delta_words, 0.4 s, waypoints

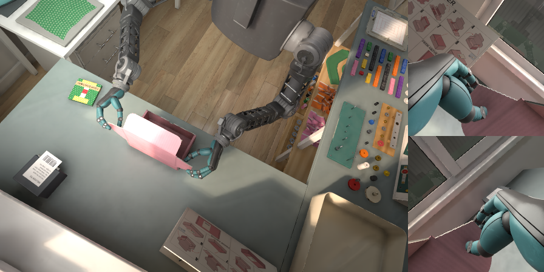R -223 859 345, 30 33 -89, -95 -1 -32, 22, tips 15 27 125, 21 64 126, 4 65 126, -12 66 122. L 57 861 202, -91 34 -23, -24 1 97, 27, tips 16 -25 124, 21 -66 126, 4 -68 125, -12 -66 122. Base. Camera 1814, 12 93 34, 99 -13 0

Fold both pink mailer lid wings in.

R right 10 away 12 cw 6 close 17t500508500i500490500m500490500r500500499 L right 2 away 12 ccw 6 close 13t500494500i500510500m500507500r500504500 B500500500
